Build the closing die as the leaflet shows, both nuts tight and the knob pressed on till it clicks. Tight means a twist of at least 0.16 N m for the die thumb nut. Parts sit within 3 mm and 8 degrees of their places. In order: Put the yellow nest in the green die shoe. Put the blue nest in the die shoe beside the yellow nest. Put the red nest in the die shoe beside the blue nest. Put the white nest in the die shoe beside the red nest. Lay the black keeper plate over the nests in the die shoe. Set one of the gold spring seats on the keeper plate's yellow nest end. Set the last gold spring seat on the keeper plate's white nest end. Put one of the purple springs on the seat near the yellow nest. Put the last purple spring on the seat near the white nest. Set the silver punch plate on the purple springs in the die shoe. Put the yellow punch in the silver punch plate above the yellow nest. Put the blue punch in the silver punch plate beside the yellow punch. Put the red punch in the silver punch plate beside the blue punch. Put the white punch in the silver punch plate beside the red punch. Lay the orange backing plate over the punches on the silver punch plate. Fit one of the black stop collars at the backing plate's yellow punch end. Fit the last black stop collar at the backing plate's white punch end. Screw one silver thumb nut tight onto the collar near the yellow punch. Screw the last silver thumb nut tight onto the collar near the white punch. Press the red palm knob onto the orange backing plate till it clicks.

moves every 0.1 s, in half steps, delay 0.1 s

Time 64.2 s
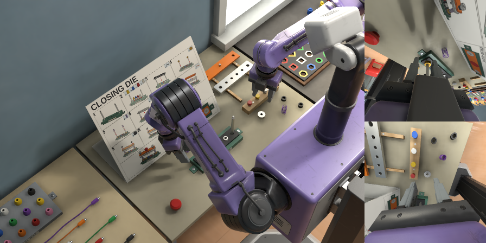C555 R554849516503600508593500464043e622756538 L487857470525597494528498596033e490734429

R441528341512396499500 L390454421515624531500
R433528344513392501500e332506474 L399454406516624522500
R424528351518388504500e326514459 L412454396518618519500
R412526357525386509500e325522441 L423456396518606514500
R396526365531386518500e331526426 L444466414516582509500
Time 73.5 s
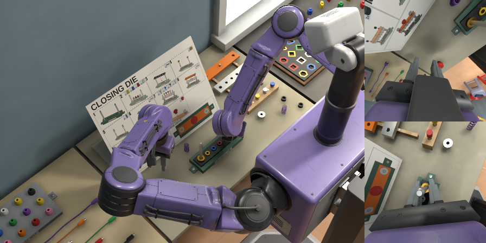C555 R531867501514587548596500472026e566761517 L471848456497600492596500471033e458757386

hold
hold
R502498501 L501500503500498500500
R503486503497500501500 L508504512498494499500
R506468516495502502500 L518508528496484500504
R515450546485506504500 L538516554488464501500
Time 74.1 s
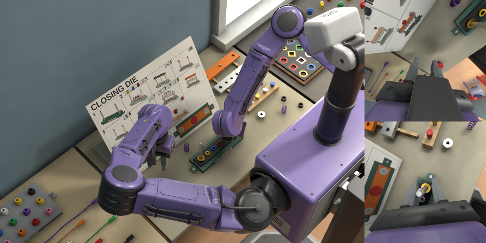C555 R531866501514587548596500472033e567760518 L471849457498600491596500473033e458757388

R528438580475510507500e620462581 L558522578479442502500e530492640
R545436611465512511500e672472601 L575530603471420501500e548504674
R561438629457514514500e710486603 L589534620468406499500e566522682
R582442632453516519500e738502585 L593538622469406495500e574540670
R599446622452518520500e749520559 L589538611474416495500e572554639
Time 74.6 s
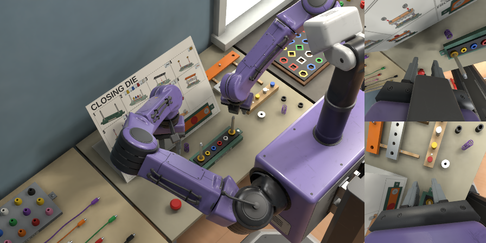C555 R539854520510596527594500465033e597754534 L484854475506597475598499521037e467758418

R613452606454518519500e745534529 L567540582483438495500e554554596
R615460587460516517500e721546503 L543536552489460495500
R596470564470512513500 L522528525
R573480543481508509500 L507516510
R542490523489504504500
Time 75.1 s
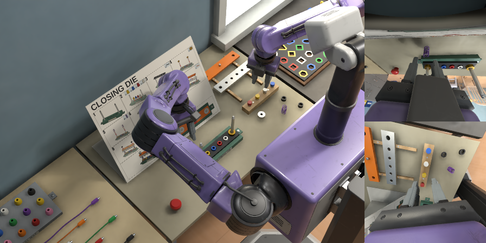C555 R558847537500600502590500456033e636761536 L493860486516594469588500548037e475766431

hold
hold
R503500503
hold
hold
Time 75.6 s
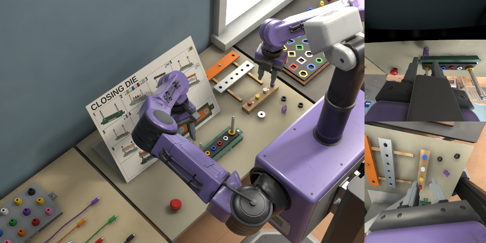C555 R561846538500600499590500456033e640763536 L493861486517594470588500548037e475766431

hold
L500502500
L502514496
L502530495
L502548495
L502556496
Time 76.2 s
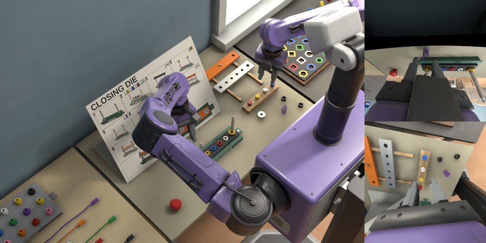C555 R561846538500600500590500456033e640762536 L493864485517594470588500548037e475768431

L501550498
L501536498
hold
L500508500
hold
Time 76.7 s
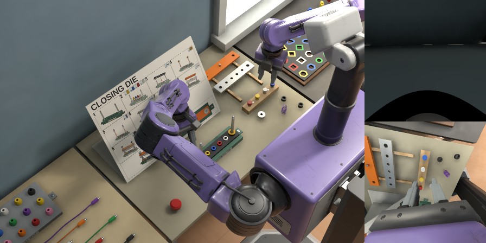C555 R561846538500600500590500456033e640762536 L493871485517594470588500548037e476772433

L500500500500500500463
L500500500
hold
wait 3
L500486500
L500470500
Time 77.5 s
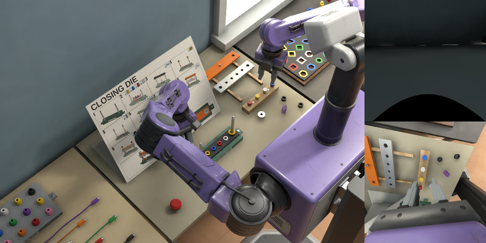C555 R561846538500600500590500456033e640762536 L493871485517594470588500548015e476772433

L501436498e490460483
L502406496e488440473
L507378490e488422467
L512366481e490412458
L527372468500500500500e492410453
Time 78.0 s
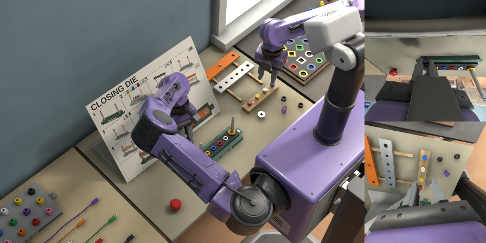C555 R561846538500600500590500456033e640763536 L493857484517594470588500548015e474761428

L539388456e494416449
L551410444e496426450
L557430440e497438453
L548464449
L533492464
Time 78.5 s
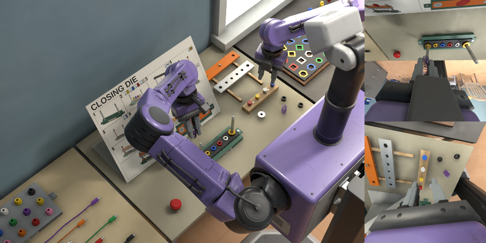C555 R561846538500600500590500456033e640762536 L501838476516594471588500548015e473747419

L517508481
L506510492
hold
hold
hold
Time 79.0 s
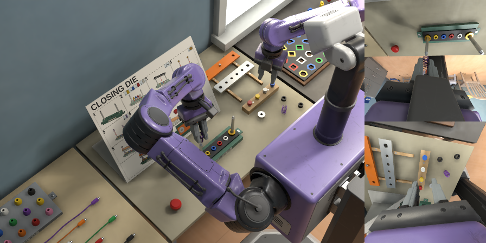C555 R561846538500600500590500456033e640762536 L504838473517594470588500548015e473746419

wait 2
L500504500
L503506499
L503514499
L501518498
L500528500
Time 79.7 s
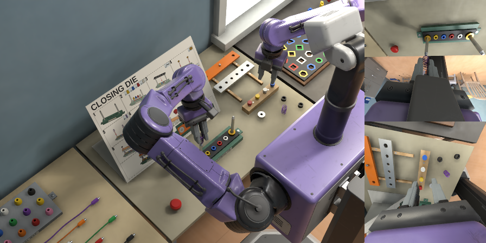C555 R561846538500600500590500456033e640762536 L505839472517594470588500548015e472747419

L500538500
L500562500
L500584500e494550524
L500598500e493560525
L500598500
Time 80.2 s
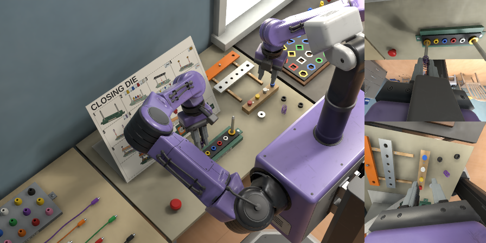C555 R561846538500600500590500456033e640763536 L505849472517594470588500548015e472754423

L500578500
L501554498
L500530500
hold
L500506500
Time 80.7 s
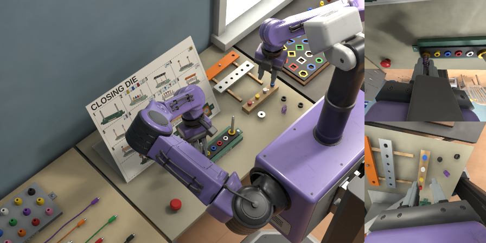C555 R561846538500600500590500456033e640763536 L505862472517594470588500548015e472760426

hold
hold
L500502500500500500511
hold
hold
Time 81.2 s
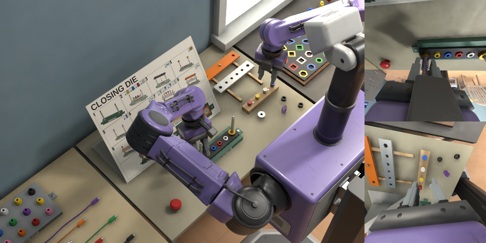C555 R561846538500600500590500456033e640763536 L504862472517594470588500548026e472760426

hold
R504502495503504499500 L500490500
R514510489506512496500 L500476500
R533522475515530491504 L500448500
R556538457526554481500 L500412500e498448471
R574552441534574473500 L499384497e499436462
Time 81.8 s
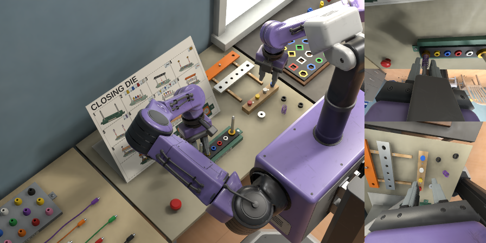C555 R563848536503600503586499448037e640762535 L504858473517594470588500548026e472756424

R587562431535586465500 L497372497e500432456
R577564438532578466500 L480388487504502502500
R559558456523560473500 L452420470509508504500
R535544474514538482500 L419460451516514509500
R516526488 L387494433523520512500e452492381
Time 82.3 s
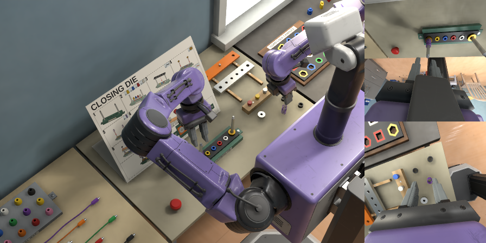C555 R577859526527595516553500415037e626758538 L501838470515595473589499546026e470745413

L370518419527524512500e444514358
R502504496 L360530410531526514500e444532338
L364536406532526512500e455544328
L373536407530524511500e469554327
L395532417525520509500e483556349
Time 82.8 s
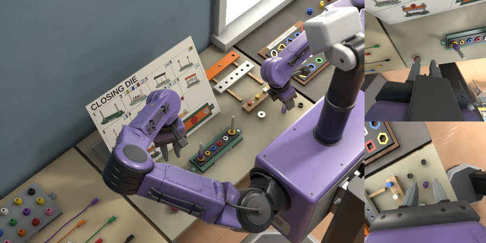C555 R578862525530594516548500412037e624758538 L476841455504599490595499532026e460750383

L421526435518516508500e494550384
L449518458
L471510476
hold
hold
